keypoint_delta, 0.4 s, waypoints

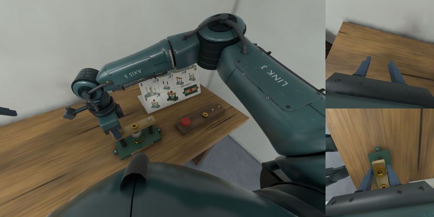R -176 357 223, -1 100 0, -53 -1 85, 39. L -566 291 242, -29 81 51, 86 -1 50, 50. Base. Head -11 46. Camera 498, 0 72 69, 100 0 0

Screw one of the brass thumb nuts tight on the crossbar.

R500500500523500527477499473 L500499501 B500500500 E505499
